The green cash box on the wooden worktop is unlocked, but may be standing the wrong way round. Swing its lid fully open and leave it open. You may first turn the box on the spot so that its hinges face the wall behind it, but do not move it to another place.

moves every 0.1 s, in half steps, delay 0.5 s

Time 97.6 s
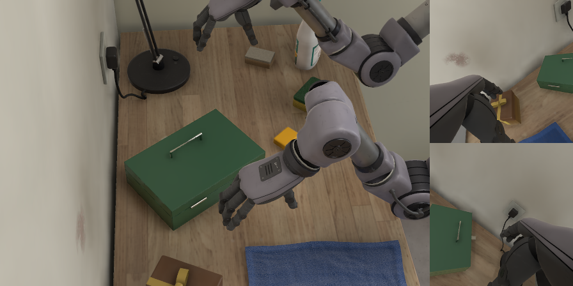C548 R507753555500600500400500493096t515488623i526605624m505606625r484606622l460602603e586760548 L520753444500600500600500507096t515512623i526395624m505394625r484394622l460398603e593765461

hold
L496502504500502500500t500497501i500503501m500504500r500504500l501503501
L487504509501506501500t500493501i499507501m500507500r501507500l501505503
L475508523500512503500t500490501i499510501m500510500r501510500l501507503
L462512538501518504500t500489500i499510500m500510500r501510500l501506503
L454518559503524506500t500490500i499509500m500511500r501510500l501505502
L449524577501530507500t500490500i499510500m500511500r501510500l501506502
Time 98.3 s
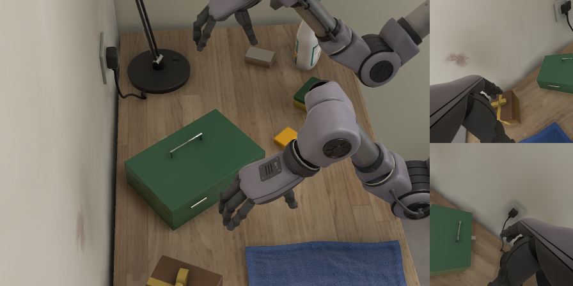C548 R507753554500600500400500493096t515488623i526605624m505606625r484606622l460602603e586760548 L520753444500600500600500506096t515511623i526395625m505395625r484395622l460399604e593765461

L449526590501534510500t500489500i499510500m500511500r501511500l502508502
L452528596501536510500t500489500i499510500m500511500r501511500l502509501
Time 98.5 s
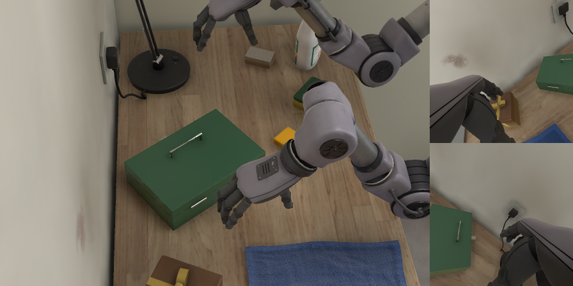C548 R507753554500600500400500493096t515488623i526605624m505606625r484606622l460602603e586760548 L517754446499600500600501502088t515505624i525402626m505401625r485401622l461403606e593764462

L456530600504538510500t500489500i499510500m500511500r501511500l502510501
L459530600504538510500t500490500i499511500m500511500r501511500l502509500
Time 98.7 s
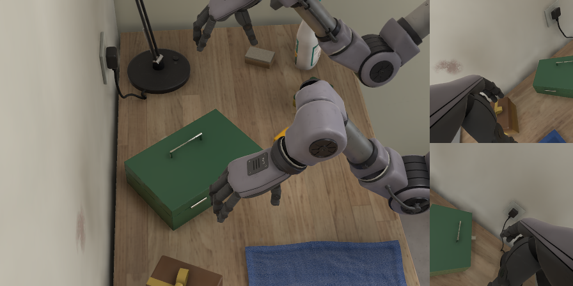C548 R507753554500600500400500493096t515488623i526605624m505606625r484606622l460602603e586760548 L512755451498600501600502494075t515498624i525408626m505408625r485408622l462407607e592763465

L462532600504538510500t500491500i499505500m500505500r500505500l502510500
L466534599502536509500t500498500i500505500m500505500r500505500l501504500
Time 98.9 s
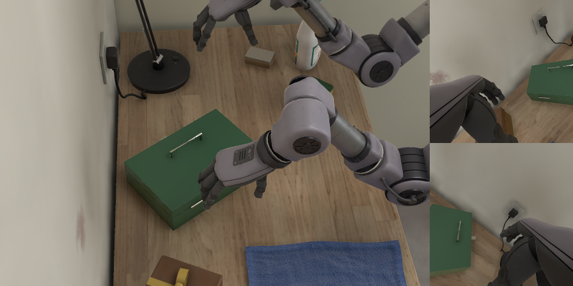C548 R507753555500600500400500493096t515488623i526605624m505606625r484606622l460602603e586760548 L507758460495600502598505482062t515492624i524415626m505415625r486414622l463411609e591762470

L467536601502536509500t500497500i500503500l501505500
L469536599502536509500i500504499m500501499
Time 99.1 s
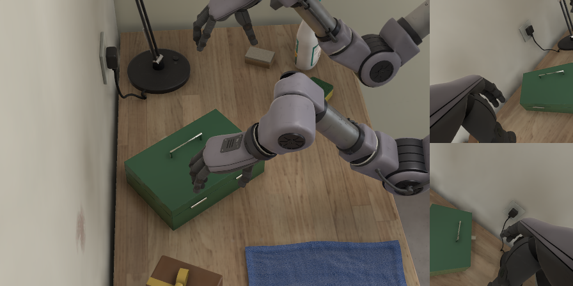C548 R507753555500600500400500493096t515488623i526605624m505606625r484606622l460602603e586760548 L502761470492600503595508470048t515485624i523421626m505422625r486422622l465418609e591761475

L473540598504536510500t501488497i499508498m500503499l501503500
L476546595504536510500t500499500i500501500m500501500
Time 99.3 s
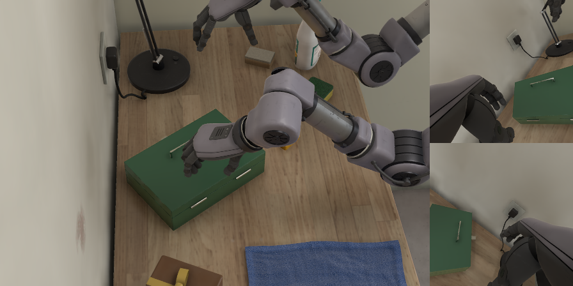C548 R507753555500600500400500493096t515488623i526605624m505606625r484606622l460602603e586760548 L498764481490599505590512457037t515479624i523427626m505428625r487427622l466424609e591760479

L481548586502532509500t500496499i500502500m500502500
L486548570501528507500t499504501i500496501m500499501
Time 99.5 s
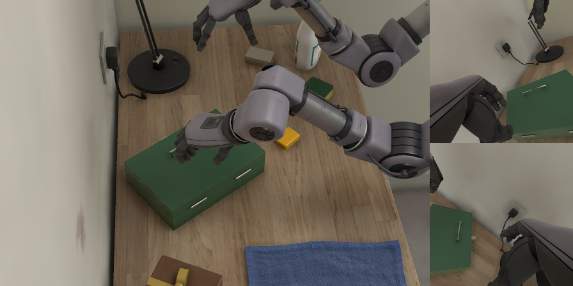C548 R507753555500600500400500493096t515488623i526605624m505606625r484606622l460602603e586760548 L494768491488599508583514446034t515478624i523429626m505430625r487429622l466426609e591758483

L491542546501520507500
L496532525501514504500
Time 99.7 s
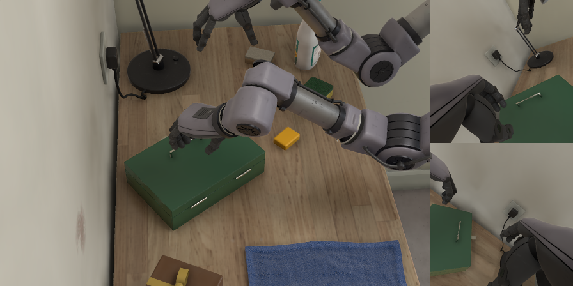C548 R507753554500600500400500493096t515488623i526605624m505606625r484606622l460602603e586760548 L491772502486599510575517436028t515474624i522432625m505430625r487430622l467429609e590755485

L498518510
L499508501501502501500
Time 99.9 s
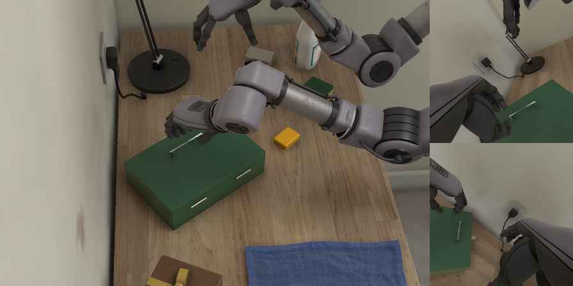C548 R507753555500600500400500493096t515488623i526605624m505606625r484606622l460602603e586760548 L489777511485598513566520427026t515473624i522433625m505431625r487430622l467429609e588752487

L500502500t500501500
hold
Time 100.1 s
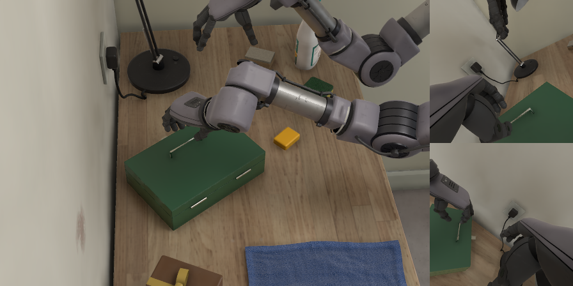C548 R507753555500600500400500493096t515488623i526605624m505606625r484606622l460602603e586760548 L488781517484598514559521422028t515474624i522431625m505431625r487430622l467429609e587751487

hold
L500504500
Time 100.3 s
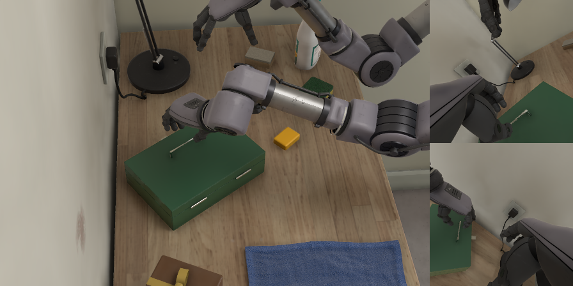C548 R507753554500600500400500493096t515488623i526605624m505606625r484606622l460602603e586760548 L488783518483598515557522421029t515475624i522430626m505431626r487430622l467429609e587750487

L500510503497500503500i500501500m500501500r500501500
L497524506t500497501i500504500m500504500r500504500l501504500
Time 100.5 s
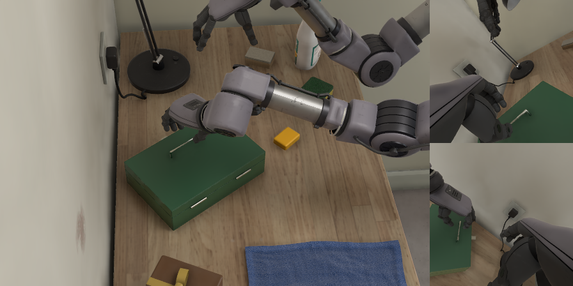C548 R507753554500600500400500493096t515488623i526605624m505606625r484606622l460602603e586760548 L488784518483597515557522421030t515475624i522430626m505431626r487430622l467429609e587750487

L494536508497500503500t500496501i499506500m500506500r500505500l501505500
L493542507t500495500i499506500m500506500r500505500l501505500
L494536505t500494500i499506500m500506500r500505500l501505500
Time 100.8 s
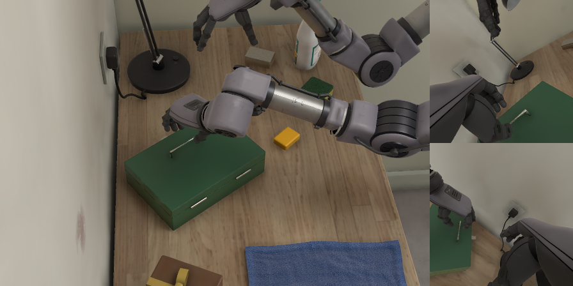C548 R507753554500600500400500493096t515488623i526605624m505606625r484606622l460602603e586760548 L488784518483597515557522421030t515476624i522430626m505431626r487430622l467429609e587750487

L494528503t500494500i499506500m500506500r500505500l501505500
L494524503t500495500i499506500m500506500r500505500l501505500
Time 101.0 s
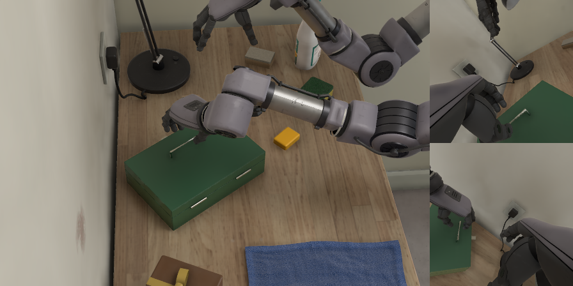C548 R507753554500600500400500493096t515488623i526605624m505606625r484606622l460602603e586760548 L488785518482597514557522421030t515476624i522431626m505431626r487431622l467429609e588751488

L496516501t500494500i499506500m500506500r500505500l501505500
Lt500494500i499507500m500506500r500505500l501505500
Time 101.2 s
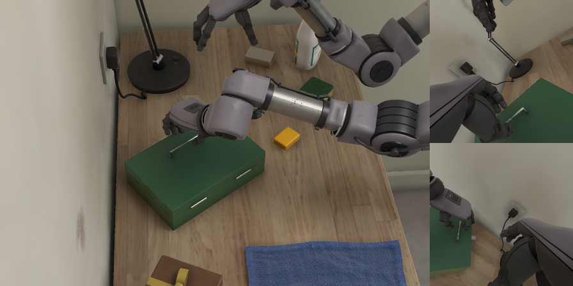C548 R507753555500600500400500493096t515488623i526605624m505606625r484606622l460602603e586760548 L487789519481597513556522420023t515473625i522435626m505435626r488434622l468433609e587750487

Lt500495500i499506500m500506500r500506500l501505500
Lt500494499r500506500l501506500
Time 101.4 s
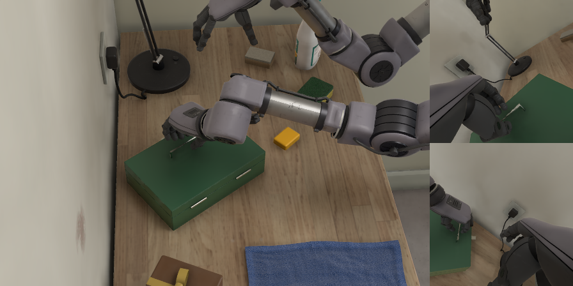C548 R507753555500600500400500493096t515488623i526605624m505606625r484606622l460602603e586760548 L486793520481597513556522420016t515470625i522439626m505439626r488437622l468436609e587750487

Lt501493497i499507497m500502498r501507500l501507500
Lt502482493i499513495m500504497r501507500l501507500
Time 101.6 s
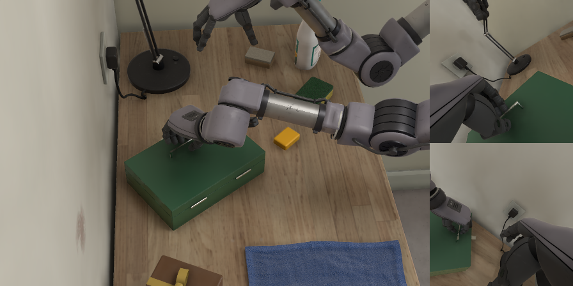C548 R507753554500600500400500493096t515488623i526605624m505606625r484606622l460602603e586760548 L486795520481597513556522420008t515466625i521442626m505443626r488440622l469439609e586749487

Lt504472486i499517492m500507496r500506497
Lt504471485i499517492m500507496r501507497
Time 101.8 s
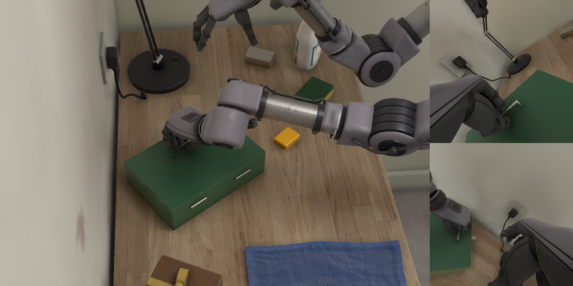C548 R507753554500600500400500493096t515488623i526605624m505606625r484606622l460602603e586760548 L486795520481597513556522420001t515462625i521446626m505446626r488443622l470443609e586749487

Li499518491m500507496r501507496
hold
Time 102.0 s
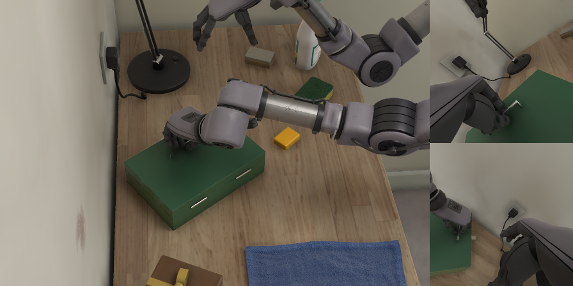C548 R507753555500600500400500493096t515488623i526605624m505606625r484606622l460602603e586760548 L486795520481597513556522420000t515460625i521447627m505449626r489447622l471446610e586749487

hold
hold
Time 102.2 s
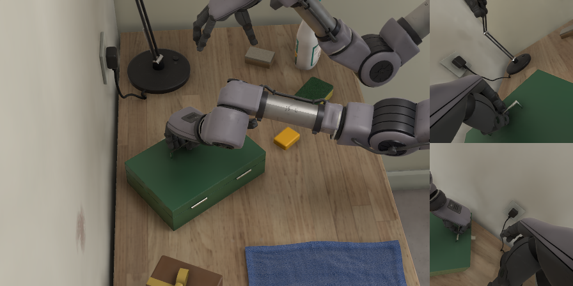C548 R507753554500600500400500493096t515488623i526605624m505606625r484606622l460602603e586760548 L486796520481597513556522420000t515458624i521449626m505449624r489449623l471450610e586749487

Lt504474487i499517492
L497494503
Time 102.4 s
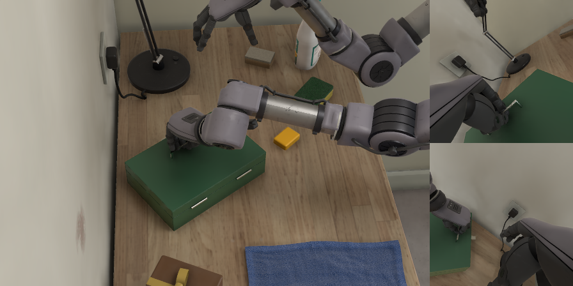C548 R507753554500600500400500493096t515488623i526605624m505606625r484606622l460602603e586760548 L486796520481597513556522420000t515457623i521449625m505451624r489449622l472452610e586749486

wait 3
L500490497499498501500
L503480494
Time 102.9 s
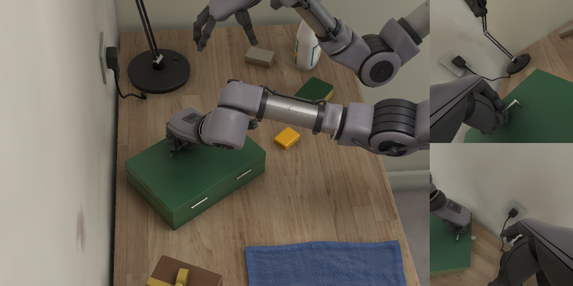C548 R507753554500600500400500493096t515488623i526605624m505606625r484606622l460602603e586760548 L486796520481597513556522420000t515457623i521449625m505451624r489449622l472452610e586749486

L509464486
L515454481
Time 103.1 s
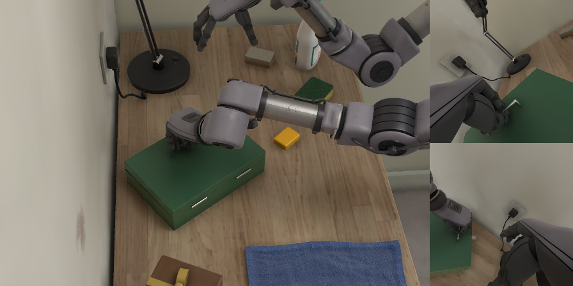C548 R507753554500600500400500493096t515488623i526605624m505606625r484606622l460602603e586760548 L486795520481597513556522420000t515456623i521449625m505451624r489450622l472452610e586748487

L521448473500500500500
L526448466
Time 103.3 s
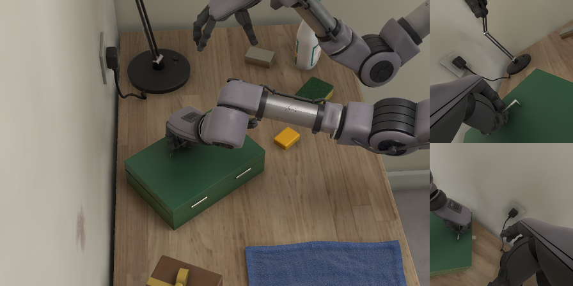C548 R507753554500600500400500493096t515488623i526605624m505606625r484606622l460602603e586760548 L486795520481597513557522420000t515456623i521449625m505451624r489450622l472452610e586749487

L530452462
L530458459500500500500t505473486i499515493m500506497
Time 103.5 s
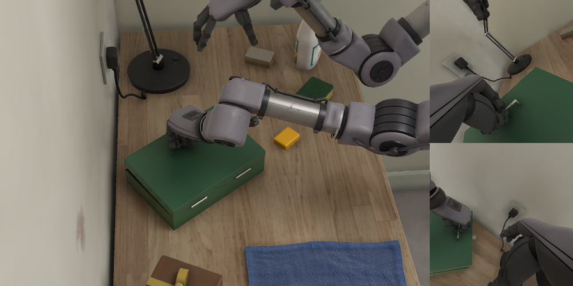C548 R507753555500600500400500493096t515488623i526605624m505606625r484606622l460602603e586760548 L486792519480597513557522421000t515457623i521449625m505451624r489450622l472452610e587751487

L530466459504500504500
L530472459511500509500
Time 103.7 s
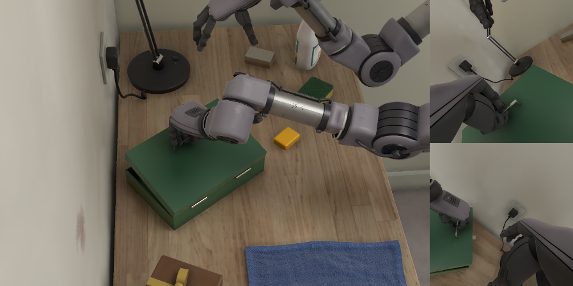C548 R507753555500600500400500493096t515488623i526605624m505606625r484606622l460602603e586760548 L489787516480597513557522421000t515457623i521450625m505451624r489450622l472452610e589753487

L527480464518500514500i499517492l500502499
L524486467525500518500
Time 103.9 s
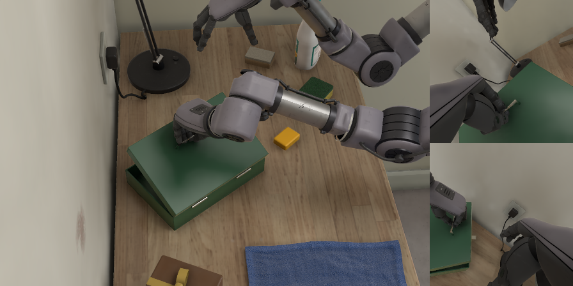C548 R507753555500600500400500493096t515488623i526605624m505606625r484606622l460602603e586760548 L492782513480597513557522421000t515457623i521450625m505451624r489450622l472452610e591756487

L524488470529500522500t505474487
L524490470530500524500
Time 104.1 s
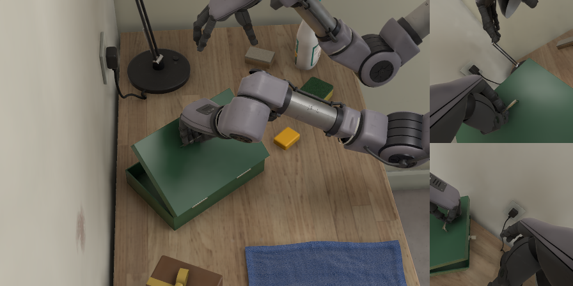C548 R507753555500600500400500493096t515488623i526605624m505606625r484606622l460602603e586760548 L495778508479597514556524421000t515457623i521450625m505451624r489451622l472452610e593759486

L523494468531500525500
L523496468531500525500
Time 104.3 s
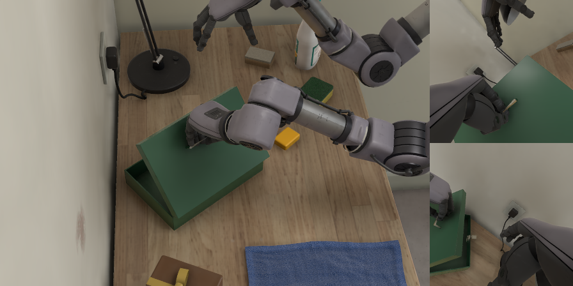C548 R507753555500600500400500493096t515488623i526605624m505606625r484606622l460602603e586760548 L498776505474595520555531423000t515457623i521450625m505452624r489451622l472452609e596764483

L523498468530500524500
L523502468533500524500
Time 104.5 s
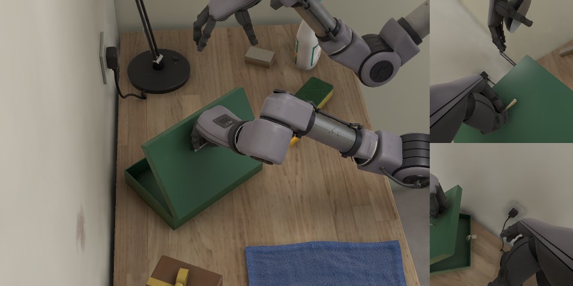C548 R507753555500600500400500493096t515488623i526605624m505606625r484606622l460602603e586760548 L500775502467590529552543426000t515457623i521450625m505452624r489451621l472453609e601770479

L523506468533500524500
L524508470531500525500
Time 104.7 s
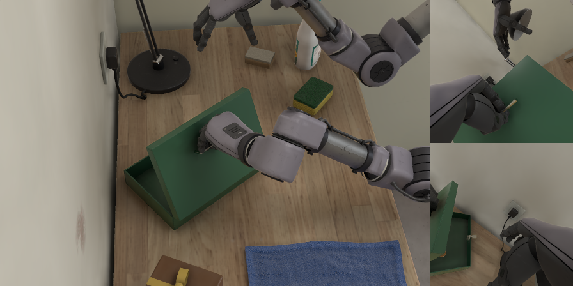C548 R507753555500600500400500493096t515488623i526605624m505606625r484606622l460602603e586760548 L503775499459583539547556432000t515457623i521450625m505452624r489451621l472453609e606775474

L525512471530502524500
L524514470532502523500
